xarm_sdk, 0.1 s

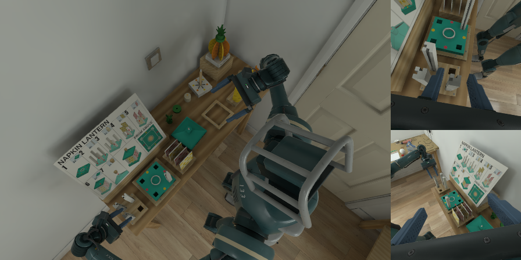R 300 -171 501, 57 62 -53, 78 -62 11, 110. L 495 306 165, -18 -65 -74, -96 27 0, 42. Base. Camera 205 239 1247, 17 -35 -92, -90 -44 1
right.set_servo_cartesian([299.8, -171.4, 501.1, 168.2, -56.9, 61.4])
right.set_gripper_position(850)
left.set_servo_cartesian([495.1, 306.2, 164.7, -179.9, -42.4, -105.5])
left.set_gripper_position(326)
base.move(0.0, 0.0, 0.0)

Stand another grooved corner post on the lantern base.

left.set_servo_cartesian([494.3, 302.7, 144.6, -179.9, -42.4, -105.5])
base.move(-0.1, 0.0, 0.0)
